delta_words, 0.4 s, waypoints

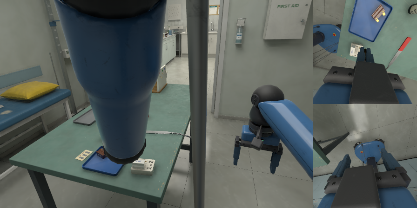R 287 432 468, 0 100 0, 92 0 -38, 94. L -173 402 662, 0 100 0, 10 0 100, 7. Base. Camera 1423, -2 41 91, 100 5 0

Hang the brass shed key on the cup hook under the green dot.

R left 2 away 1 tipaway 0 L left 2 down 1 away 1 tipaway 0 close 7 B524423527
